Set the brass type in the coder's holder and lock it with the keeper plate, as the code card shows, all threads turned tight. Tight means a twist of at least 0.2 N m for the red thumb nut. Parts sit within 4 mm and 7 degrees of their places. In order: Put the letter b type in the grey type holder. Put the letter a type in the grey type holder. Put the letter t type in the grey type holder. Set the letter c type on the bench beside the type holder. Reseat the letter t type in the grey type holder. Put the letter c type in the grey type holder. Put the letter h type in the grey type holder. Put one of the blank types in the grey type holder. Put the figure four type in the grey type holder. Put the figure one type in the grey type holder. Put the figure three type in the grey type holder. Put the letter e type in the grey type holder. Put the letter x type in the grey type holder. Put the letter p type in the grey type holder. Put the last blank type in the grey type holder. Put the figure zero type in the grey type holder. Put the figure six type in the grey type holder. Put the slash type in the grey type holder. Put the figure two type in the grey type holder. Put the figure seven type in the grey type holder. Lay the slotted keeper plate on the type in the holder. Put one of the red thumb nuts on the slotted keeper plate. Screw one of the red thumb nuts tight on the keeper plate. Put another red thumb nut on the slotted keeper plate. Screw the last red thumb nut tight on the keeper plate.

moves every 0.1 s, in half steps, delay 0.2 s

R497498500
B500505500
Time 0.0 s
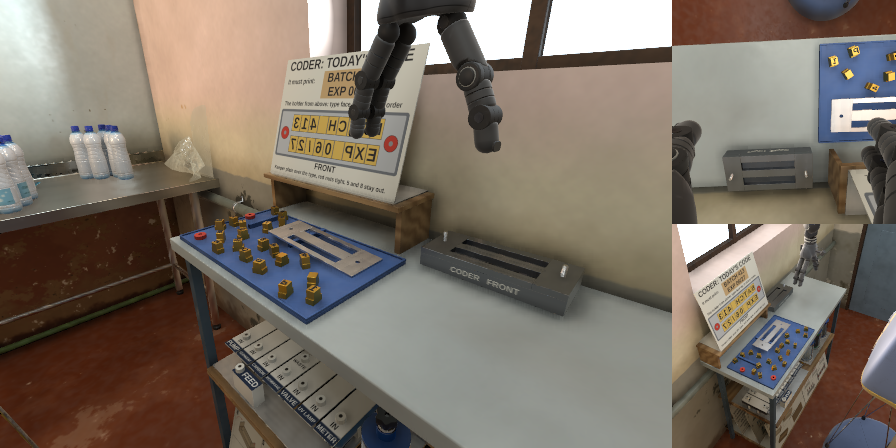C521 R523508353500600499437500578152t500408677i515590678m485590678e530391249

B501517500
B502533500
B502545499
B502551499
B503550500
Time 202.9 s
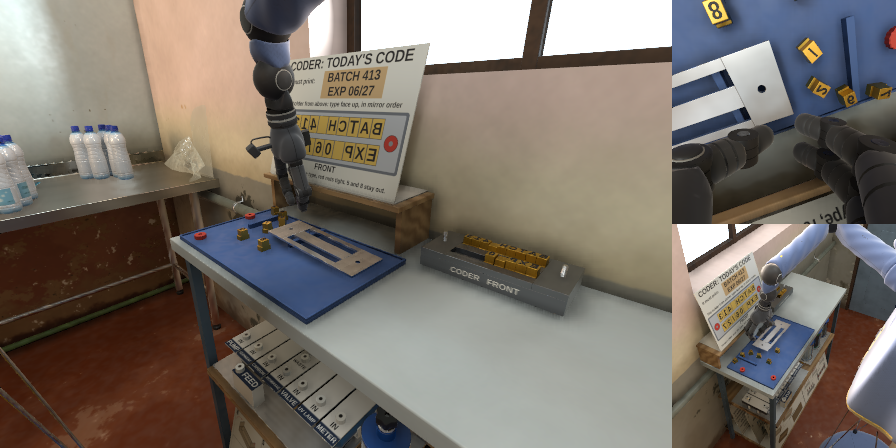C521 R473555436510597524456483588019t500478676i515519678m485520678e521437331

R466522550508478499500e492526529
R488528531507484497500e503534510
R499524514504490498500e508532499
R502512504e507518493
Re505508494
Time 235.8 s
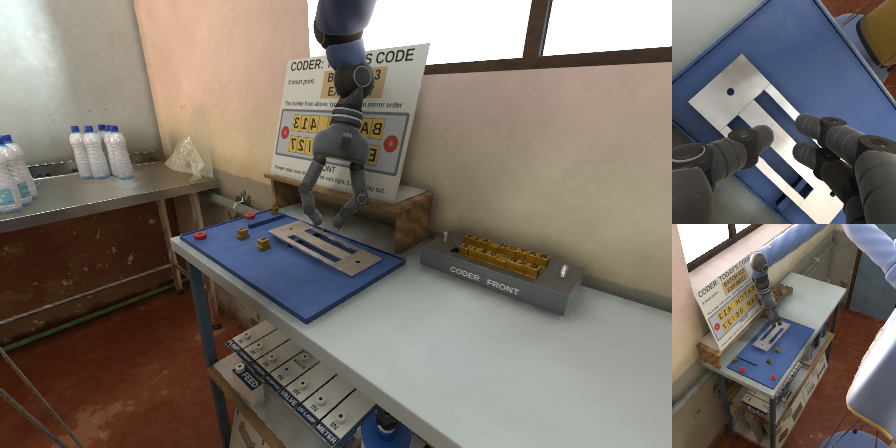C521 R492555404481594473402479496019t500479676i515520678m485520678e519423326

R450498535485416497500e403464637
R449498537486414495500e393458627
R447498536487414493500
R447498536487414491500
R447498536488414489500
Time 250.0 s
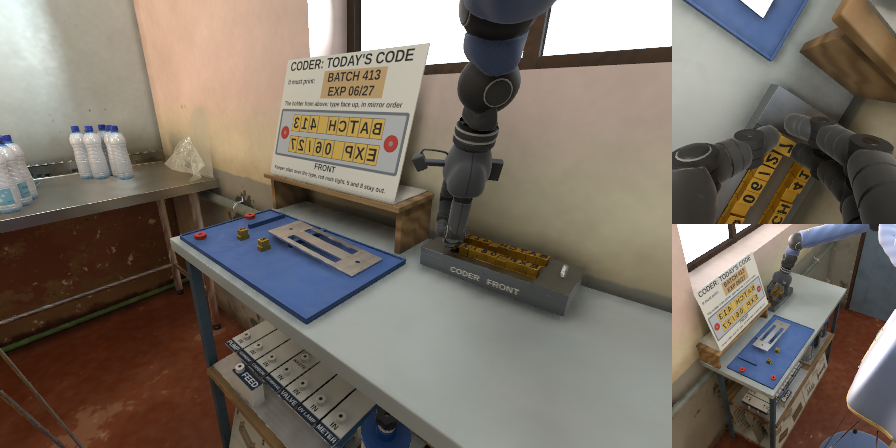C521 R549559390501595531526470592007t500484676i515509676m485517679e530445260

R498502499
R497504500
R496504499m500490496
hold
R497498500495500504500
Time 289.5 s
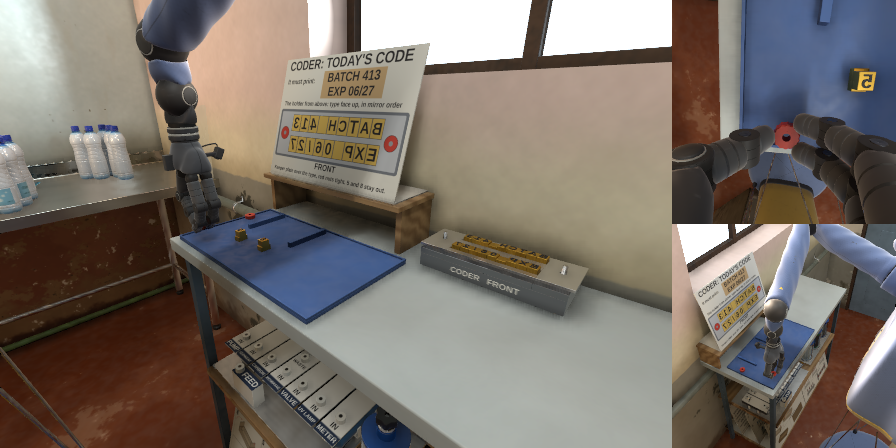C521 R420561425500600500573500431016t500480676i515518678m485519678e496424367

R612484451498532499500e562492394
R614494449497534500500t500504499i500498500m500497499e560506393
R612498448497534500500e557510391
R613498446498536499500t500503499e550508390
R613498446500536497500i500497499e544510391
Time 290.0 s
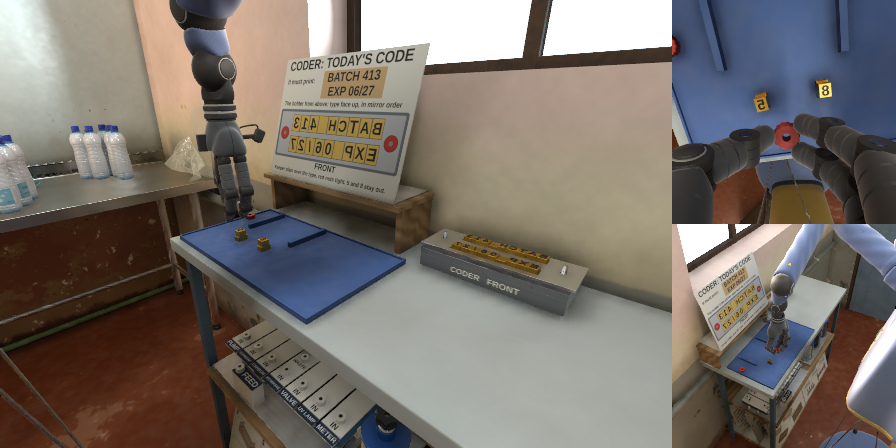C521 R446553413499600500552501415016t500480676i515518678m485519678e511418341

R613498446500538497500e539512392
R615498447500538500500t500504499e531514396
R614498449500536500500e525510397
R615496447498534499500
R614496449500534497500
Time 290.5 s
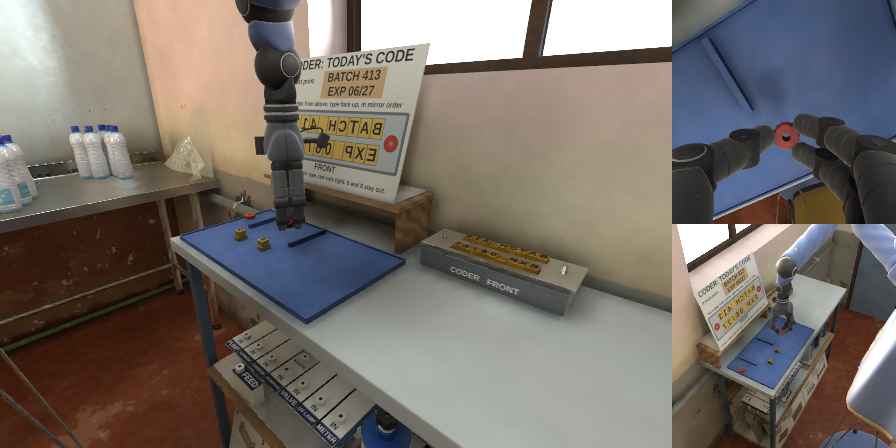C521 R477553399499600500521500402016t500480676i515518678m485518678e523421312

R614496452500532497500
R616498456500530497500m500496499e510514425
R620498464498526499500t500505498i500496499e506510440
R622496475498522499500e504510461
R620496498500514497500t500506498m500495499e504512488
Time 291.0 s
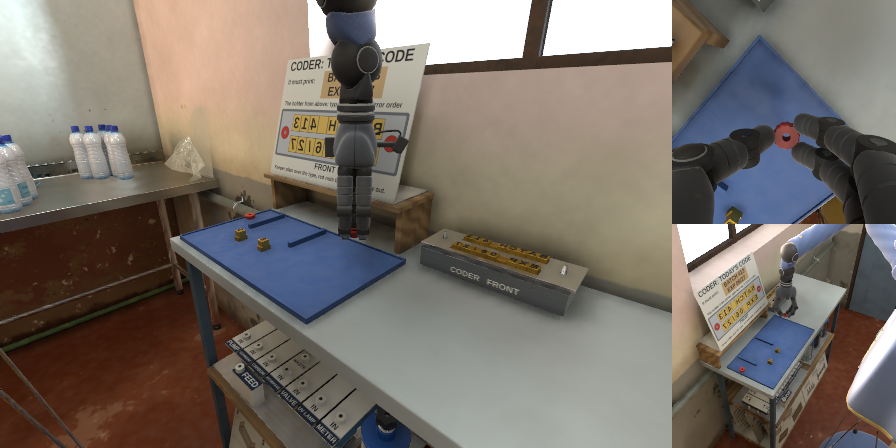C521 R509553386499600500491500400016t500480677i515518678m485518678e527424288

R616496520e503510520
R599496547e501508553
R578496566m500495498e500510572
R558496570e498510575
R544498559
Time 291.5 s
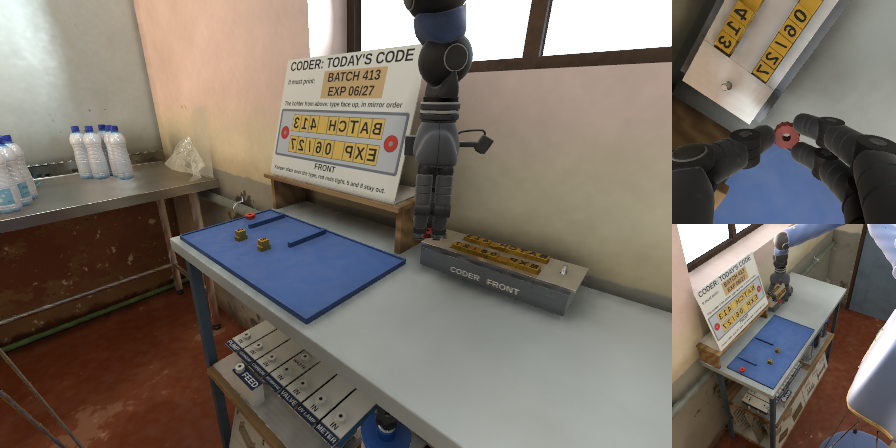C521 R540553388499600500479500402015t500480676i515518678m485518678e528426287

R527506542
R514514525
R505510511t500505498m500496499
Rt500504499i500497499m500497499
hold
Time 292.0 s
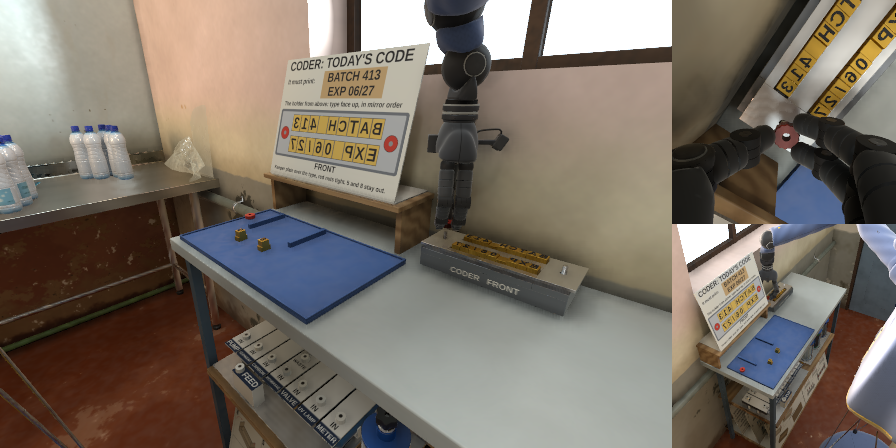C521 R551554400499600500480499402015t500480676i515518678m485518678e527428301

hold
hold
hold
R496500499500484500500
R493502500500470500500
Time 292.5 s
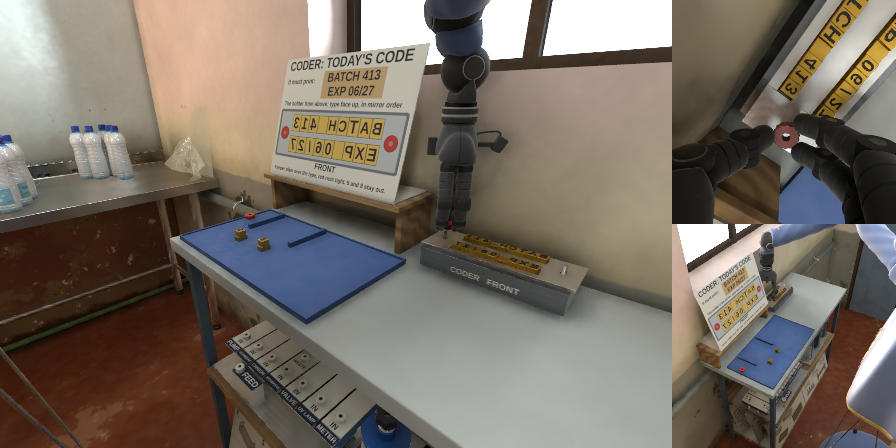C521 R551556401500600500480500402016t500480677i515518678m485518678e527429302

R494502501500476500500
R497504500t500505498m500496499
R497506500m500497499
R497506500
R497504500
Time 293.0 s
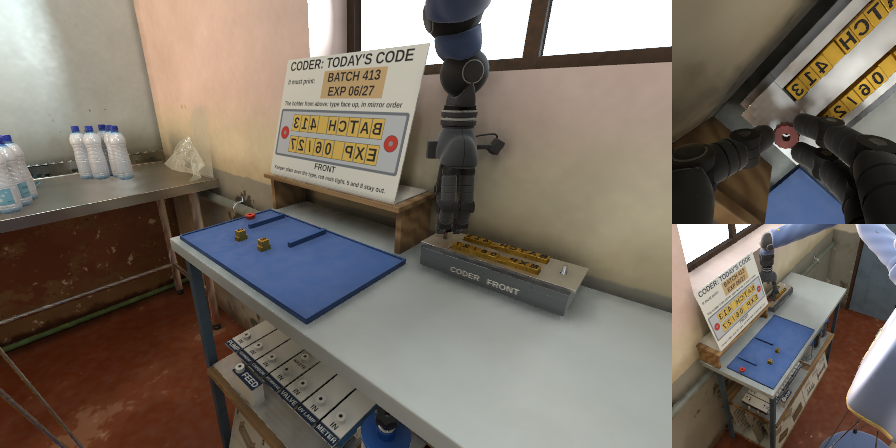C521 R551557401500600500495500400016t500480677i515518678m485518678e527428302

R497504500t500504499
R496506499
R497504500
R497502500
hold
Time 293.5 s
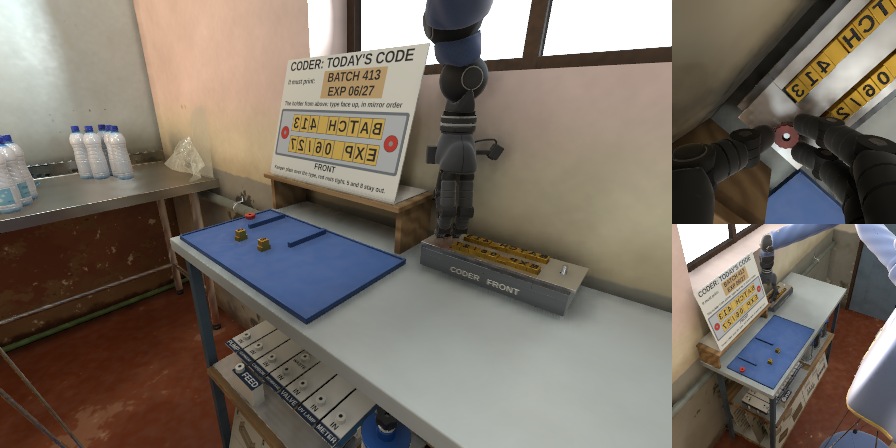C521 R551559401499600500494500400016t500480677i515518678m485518678e527430302

hold
R498500499500540500500t500507497i500495498m500494498
R500500500500582500500t500511496i500491497m500491497e508528496
R501502498500598500500t500514494i500489496m500488496
R500500497500600500500
R500500497500600500500i500489496
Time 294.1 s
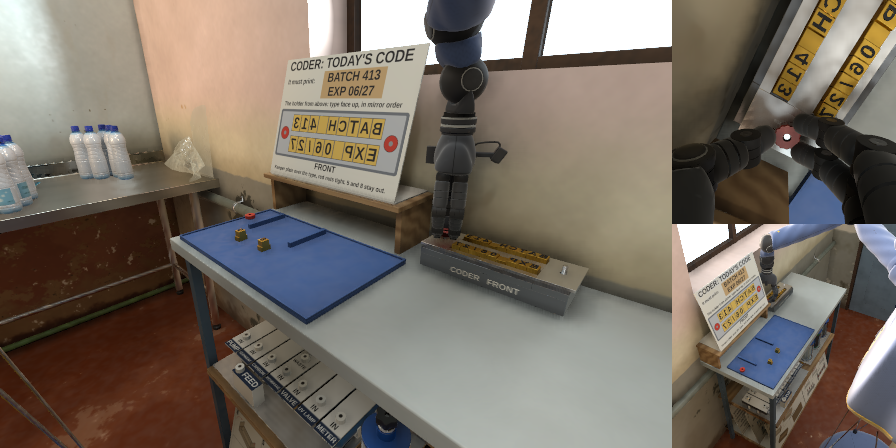C521 R551560401500600500467500406015t500481676i515518678m485518678e528432301

R500500497500600500500e507530497
R500500497499600502500
R498500496499594502500t500510496i500492497m500492497
R497500498500560500500t500503499i500497499m500497499
R498500499500524500500t500499500i500501500m500501500
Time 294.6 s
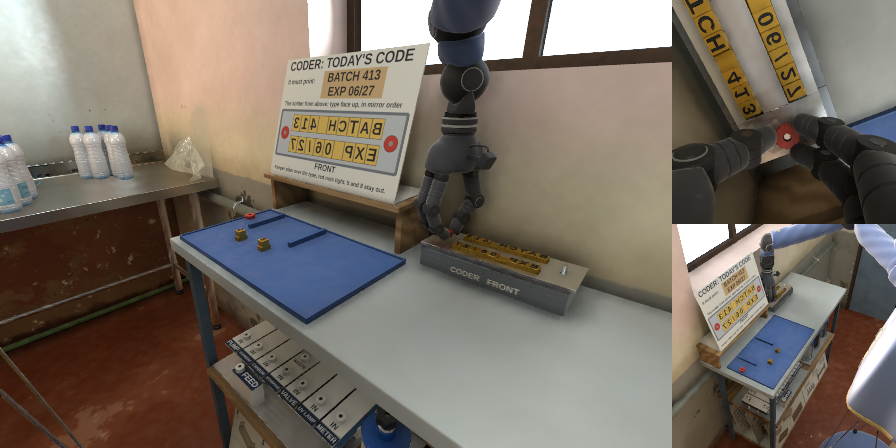C521 R552560400500600500405500468013t500482676i515517678m485517678e530439299

Rt500499500i500502500m500502500
R497498500500494500500i500501500m500501500
R497494500500460500500t500499500i500501500m500501500
R497490500500426500500t500497500i500503500m500503500e495478511
R496490502501410498500e493470510
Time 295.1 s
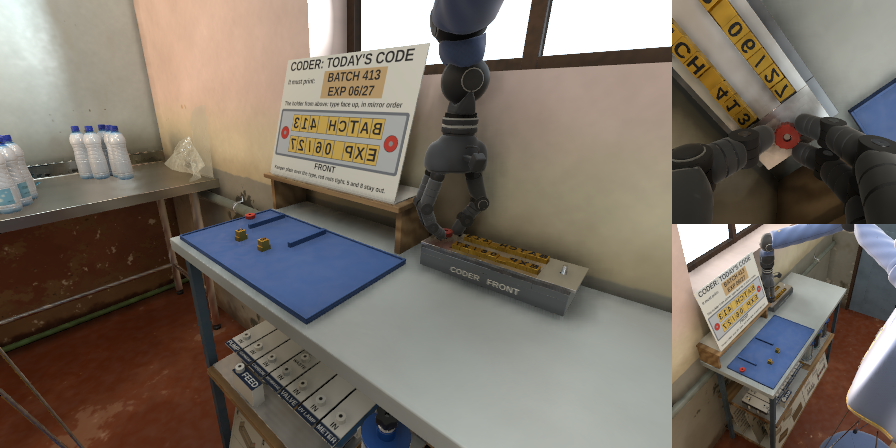C521 R552560400500600500401500489018t500479676i515519678m485519678e531442298

R496492502500406497500t500499500
R497496500500406497500
R496498502500406500500t500502500i500498500m500498500
R494502501500406500500t500503499m500497499e494482515
R496504499500412500500t500502500m500497500
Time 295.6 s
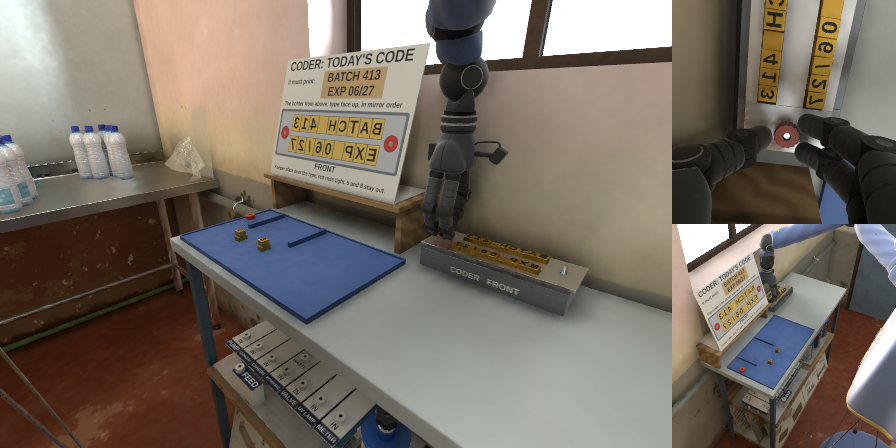C521 R551559401500600500441500419022t500477676i515522678m485522678e529435300

R496502499500444500500t500504500i500496500m500496500
Rt500498501
Ri500496500m500501500
R497498500501500498500t500502499i500499499m500498499
R497498500t500510497i500496498m500495498
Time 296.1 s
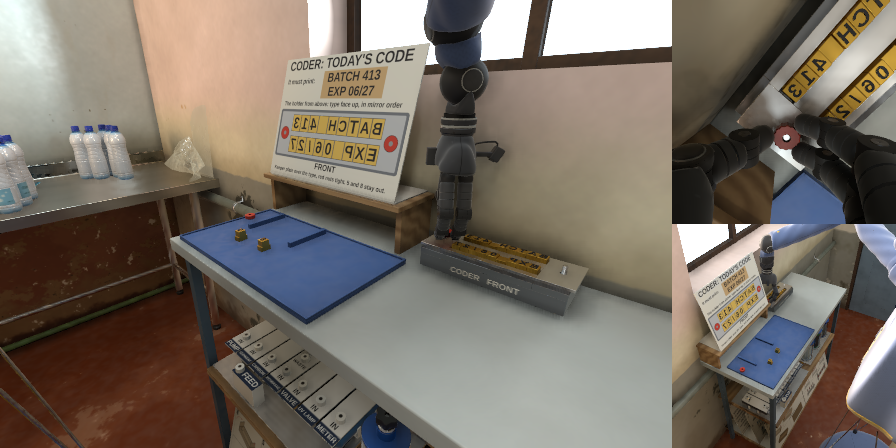C521 R551560401499600500488500401018t500478677i515519678m485518678e527431302

Rt500514495i500492497m500490497
Ri500491497
R497496500500506500500
R498496499500538500500t500512496m500490497
R498496499500574500500e506522499
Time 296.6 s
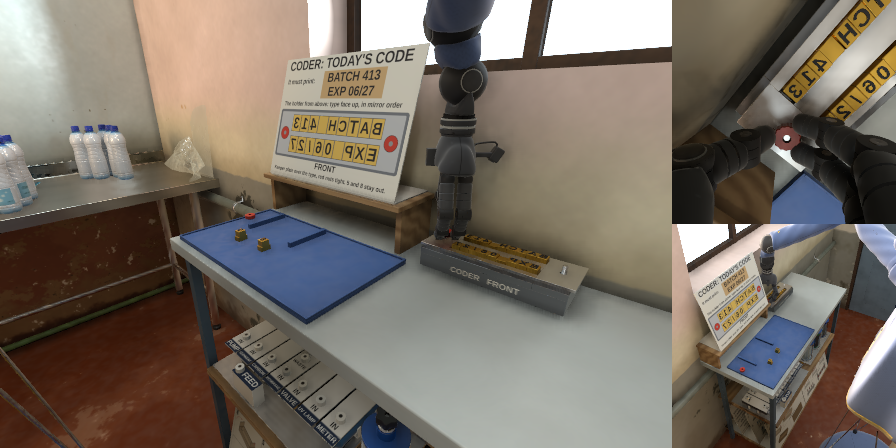C521 R551560401500600500488500401014t500481676i515517677m485518677e528431302

R498498499499592502500t500513495i500491497m500489496
R498498499499594502500
R498498499500594500500
R498498499500594500500
R498496499500596500500e506530495
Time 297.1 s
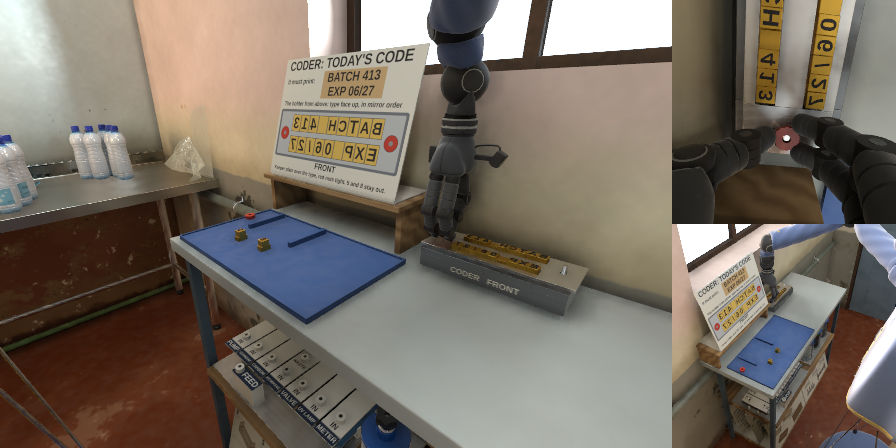C521 R552560401499600500427500432014t500481676i515516677m485517678e529436300

R498498499500590500500t500510496i500494498m500492497
R498498499500556500500t500503499i500498499m500497499
R497496500500514500500t500499500i500501500m500501500
R497492500500464500500t500498500i500502500m500502500e497490510
R498488503498426499500t500497500i500503500m500503500e495478511
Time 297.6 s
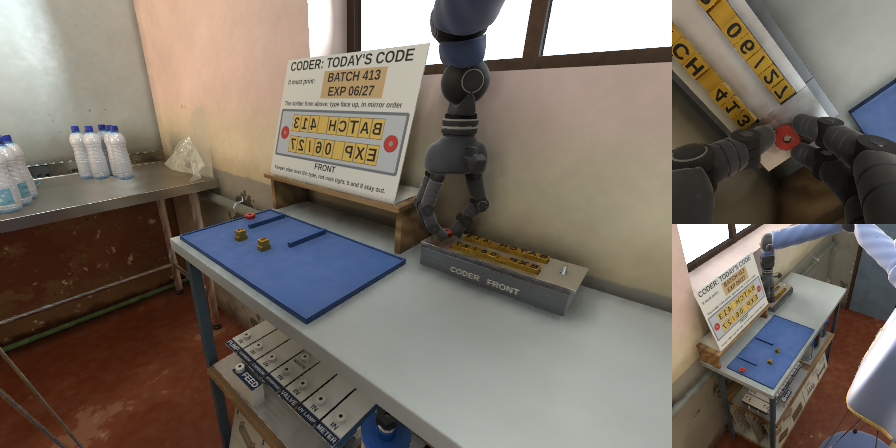C521 R552560400500600500400500494015t500480676i515517677m485518678e531442298

R498488503500408497500e493474513
R496492502500404500500e493476513
R494496501500406500500e493476513
R494498501500406500500i500501500
R496502502501406498500t500504499i500498500m500497499
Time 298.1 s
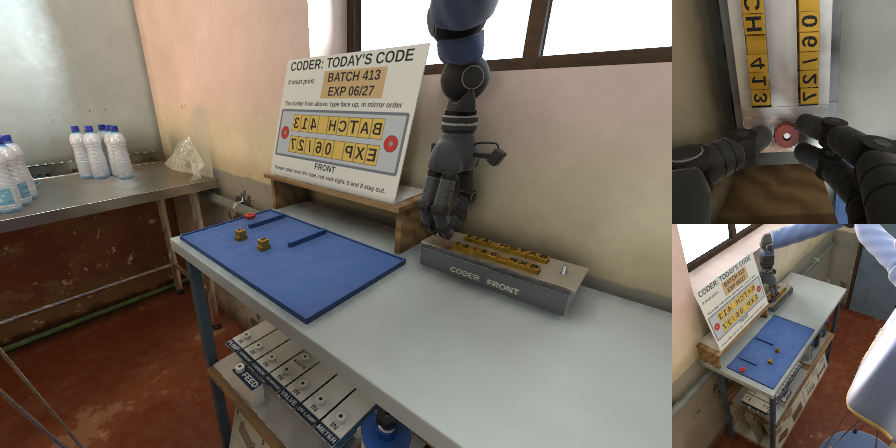C521 R552559401500600500428500431021t500477676i515520678m485521678e529436300

R497504500501412498500t500503500m500497500
R496504499498444499500t500504500i500496500m500496500
Rt500499501i500496501m500502501
R497498500500496500500t500501500i500501500m500501500
Rt500505498i500497499m500496499
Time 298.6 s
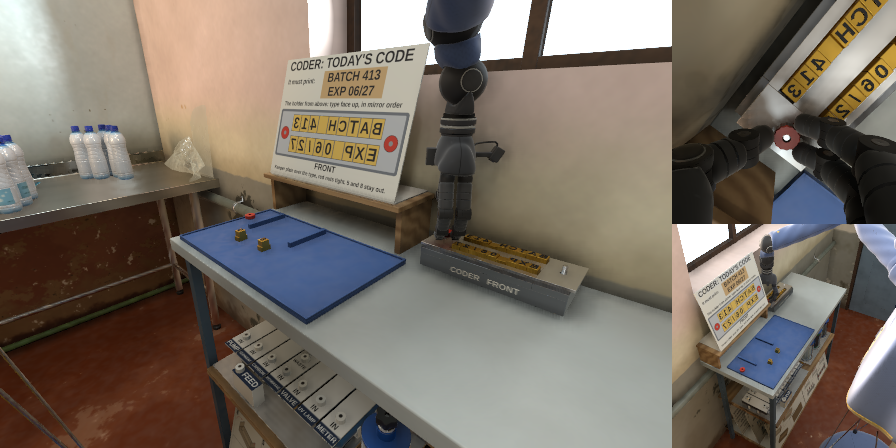C521 R551560401500600500487500401018t500479676i515519678m485519678e528431302

Rt500511496i500493497m500491497
R497498500500508500500t500508497i500495498m500494498
R498496499500540500500t500508497i500494498m500494498
R498496499500574500500t500509497m500494498e506524495
R498498499500592500500i500494498m500493498
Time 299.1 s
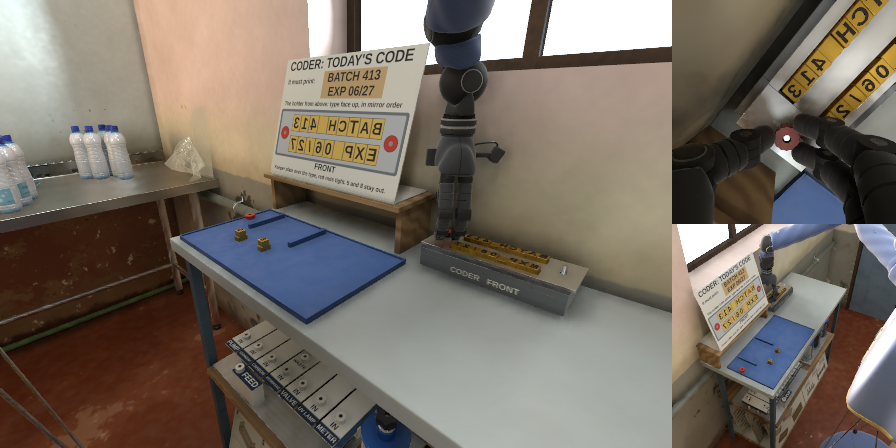C521 R551560401500600500483500401015t500480676i515518678m485519678e528431302

R498498499500594500500t500511496i500492497m500492497
R498496499500594500500t500512495i500491497m500491497e507530493
R498496499500594500500t500513495
R498496499500594500500
R498498499500588500500t500509497i500493498m500493498e505528496
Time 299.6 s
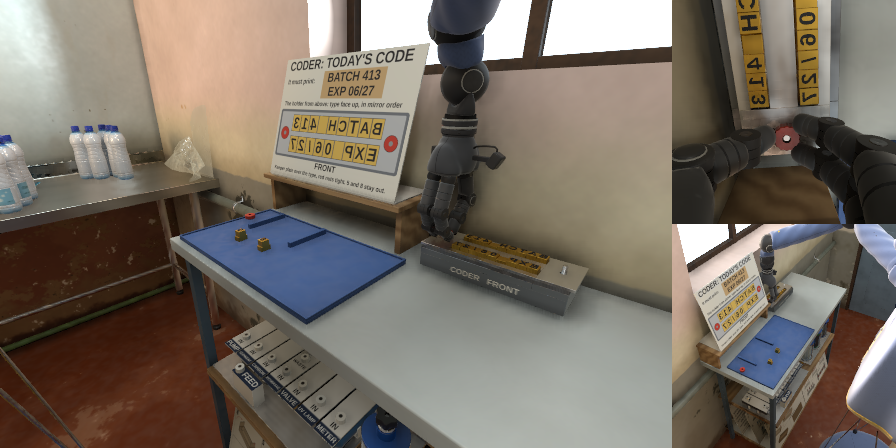C521 R552560401500600500416500446014t500481676i515517677m485518677e530438300

R498498499500556500500t500503499i500498499m500498499
R497496500500516500500t500499500i500501500m500501500
R497492500500466500500t500498500i500502500m500502500
R496488502500426500500t500497500i500502500m500502500
R496488502500408500500e493474513
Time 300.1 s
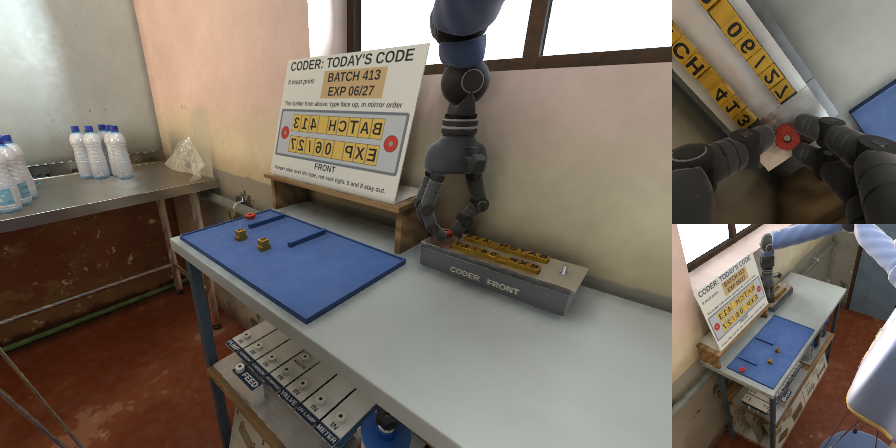C521 R552560400500600500401500490017t500480676i515519678m485520678e531442298

R496492502500404497500e493472517
R496496502500404497500t500499500i500502500m500501500e493476513
R494498501500406500500i500501500
R494502501500406500500t500504499i500498499m500497499
R497504500501412498500t500503500i500497500m500497500
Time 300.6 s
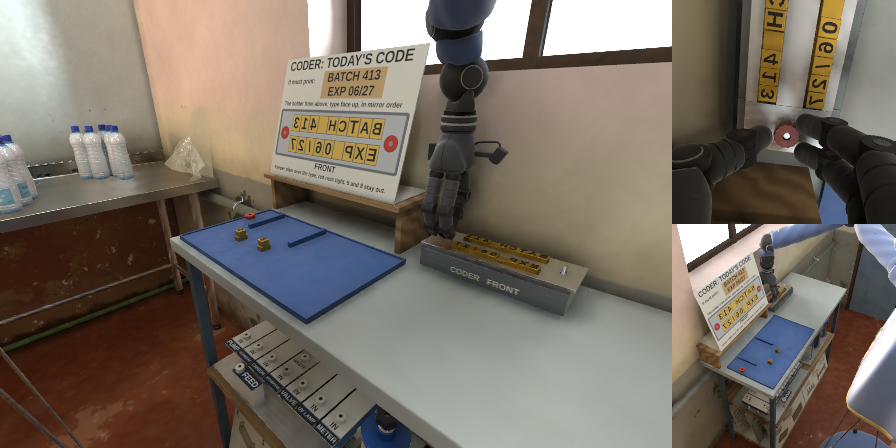C521 R552559401500600500435500424021t500477676i515520678m485521678e529435300

R497504500500444500500t500504500i500496500m500496500e496490512
R496500499500480500500t500498501i500497501m500501501
Ri500496500
Rt500503499i500499499m500498499
R497498500t500510497i500496498m500494498
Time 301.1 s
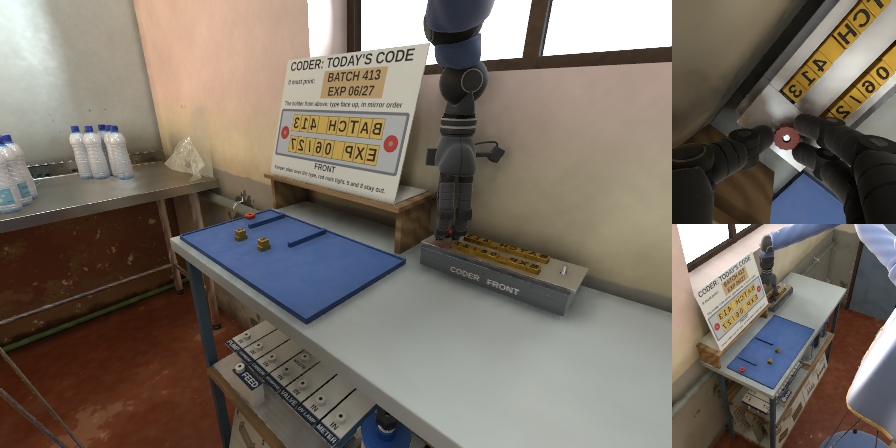C521 R551560401500600500488500401018t500478677i515518678m485519678e528431302

R497498500500506500500
R497498500500538500500t500508497
R498496499500574500500t500508497i500495498m500495498
R498498499500592500500t500509496i500494498m500493498
R500498497500596500500t500510496i500493498m500492498e507530497
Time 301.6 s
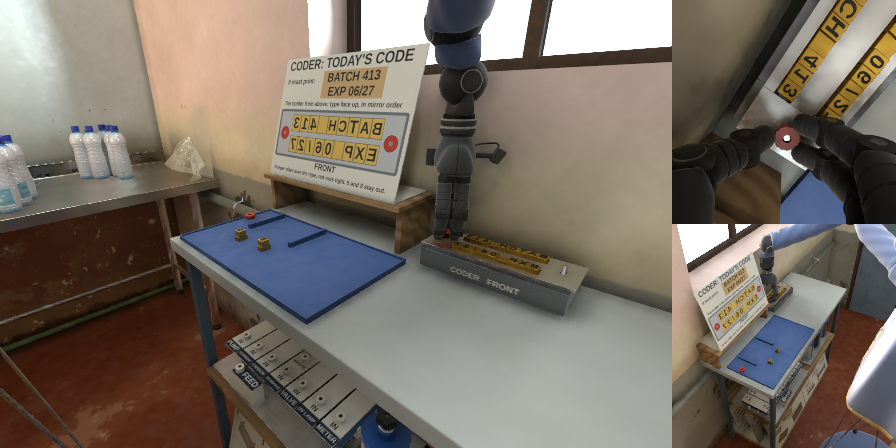C521 R551560401500600500477500403015t500480676i515517677m485518677e528432302

R498496499500596500500t500512495i500492497m500491497
R498496499500594500500t500513495i500492497m500490497
R498498499500594500500
R498498499500588500500e505526496
R498496499500556500500
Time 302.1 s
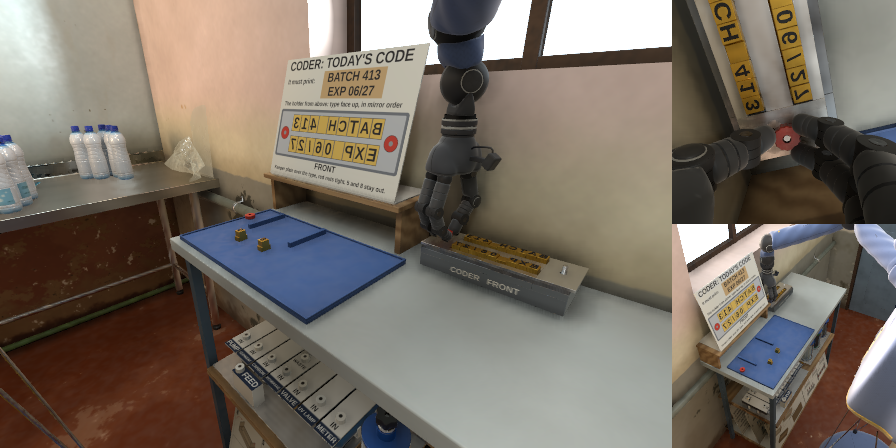C521 R552560400500600500411500454014t500481676i515517677m485518678e530439299

R497496500
Rt500510496i500494498m500492497
R497496500500500500500t500508497i500495499m500493498
hold
Rt500506498i500496499m500495498
Rt500502499i500498499m500498499
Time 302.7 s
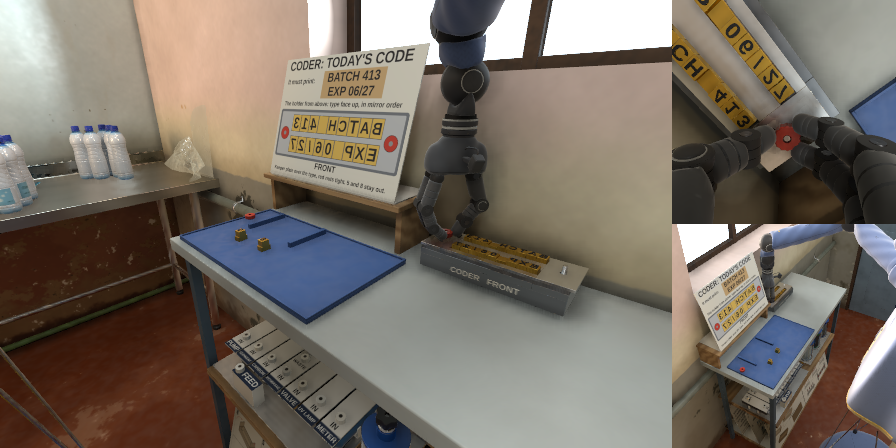C521 R552560400500600500400500494014t500481676i515517677m485518678e531442298

R497496500500494500500t500499500i500500499m500501500
R497492500500462500500t500498500i500502500m500502500
R496488502501426498500t500498500i500503500m500503500
R496488502501408498500e493472513
R497492500498406499500
R496494502498406499500t500499500i500501500m500501500
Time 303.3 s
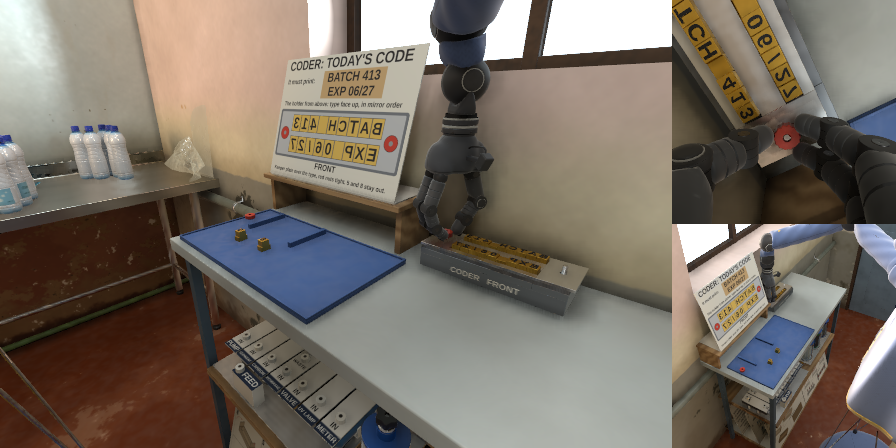C521 R552560400500600500405500468019t500478676i515520678m485520678e530440298

R496498502500406500500
R496502502500406500500t500503499i500498500m500497499
R497506500501412498500t500503500m500497500e493480513
R494504501501444498500t500504500i500496500m500496500
R496500499500478500500t500499501i500496501m500501501
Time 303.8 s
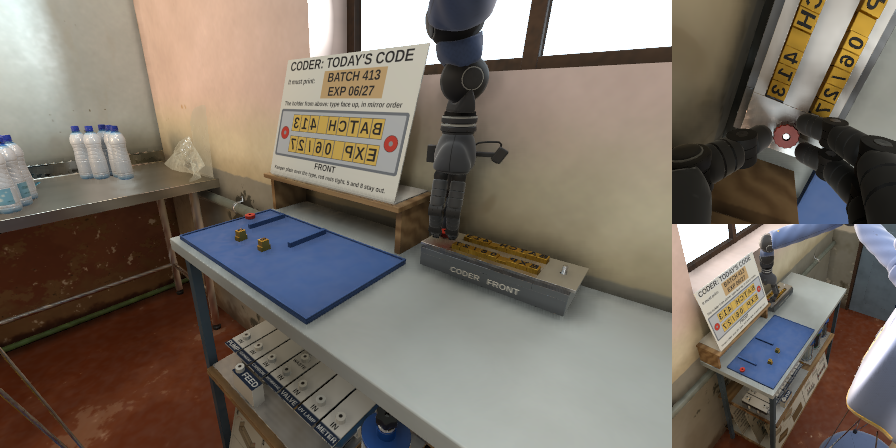C521 R551559401499600500456499410022t500477676i515521678m485522678e528433301

Rt500499500i500501500m500501500
Rt500506498i500497499m500497499
Rt500512496i500494497m500492497
R497496500500508500500t500508497i500496498m500494498
R497496500500540500500t500506498m500496499
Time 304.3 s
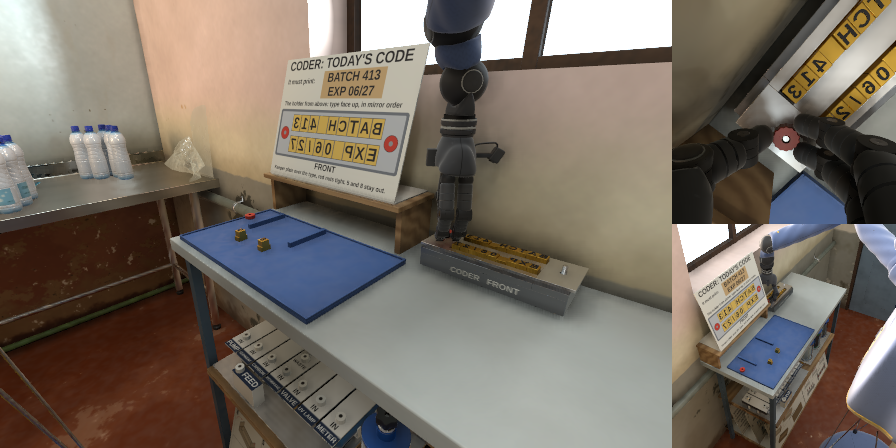C521 R551560401500600500489500401019t500478677i515518678m485520678e527431302

R498496499500574500500t500507497i500496498m500495498
R498496499500592500500t500508497i500494498m500493498
R498496499500594500500t500510496i500493498m500492497
R498496499500594500500t500511495i500492497m500491497e507530497
R498496499500594500500t500513495i500491497m500490497
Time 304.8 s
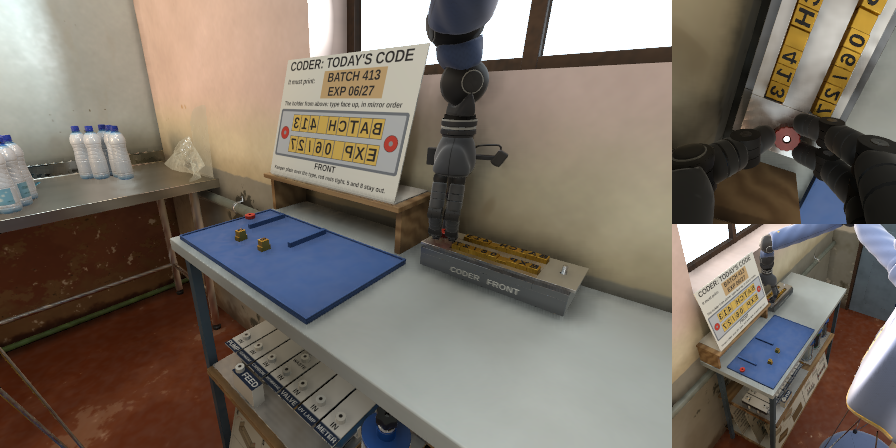C521 R551561401499600500454500411016t500480676i515518677m485519678e529436301

R498496499500594500500
R497496498500588500500t500510497i500493498m500492498e505526496
R498496499500556500500t500503499i500498499m500498499
R497496500500516500500t500499500i500501500m500501500
R496490502500466500500t500498500i500502500m500502500
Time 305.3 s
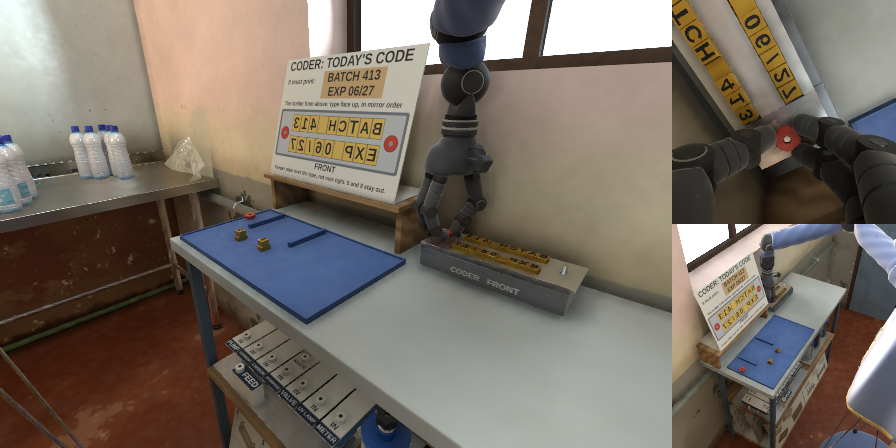C521 R552561400500600500403500477014t500481676i515517677m485519678e531442298

R496486502500426500500t500498500i500502500m500502500
R496486502498408499500e493474513
R496492502500404497500e493474513
R496496502501404498500t500499500i500502500e493476513
R497498500500406500500
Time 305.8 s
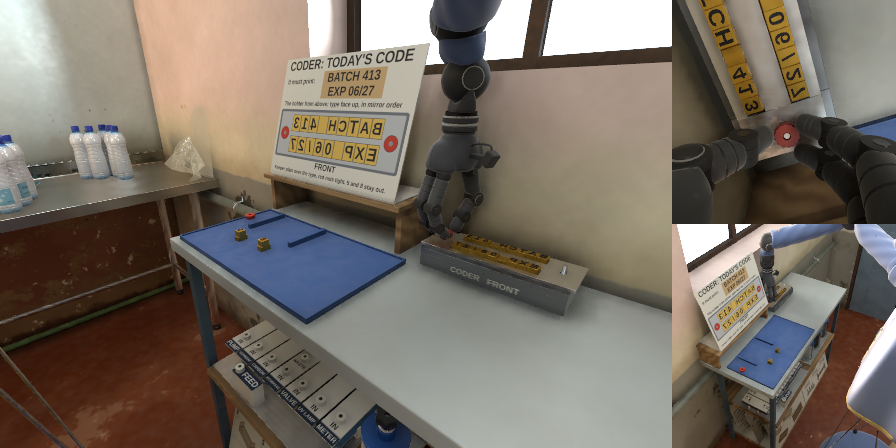C521 R552559400499600500408500460019t500479676i515520678m485521678e530439299

R494504501500406500500t500503499i500498500m500497499
R496508502500412500500t500503500m500497500
R497504500500444500500t500504500i500496500m500496500
Rt500498501i500496501m500500501
Ri500496500m500502500
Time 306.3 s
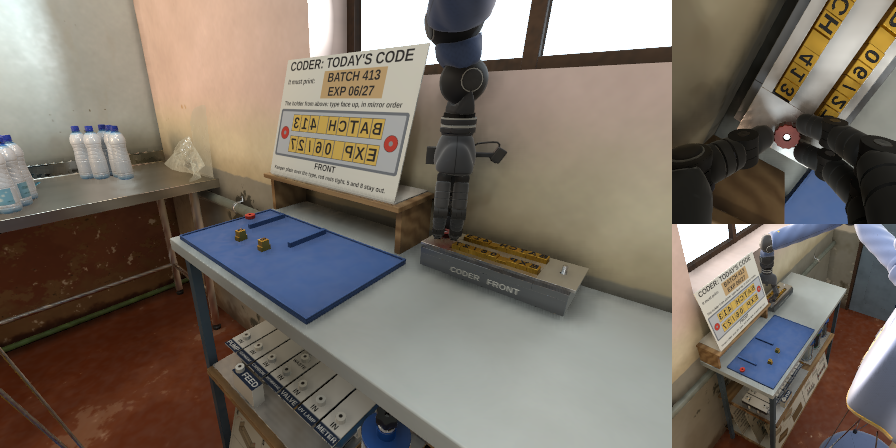C521 R551560401499600500479500402018t500480676i515520678m485520677e528433302

R496498499501500498500t500503499i500499499m500498499
R497498500t500510497i500497498m500494498
R497498500500506500500i500497498m500493498
R497498500500540500500t500508497m500495499e502510504
R498498499500574500500t500508497i500496499m500494499
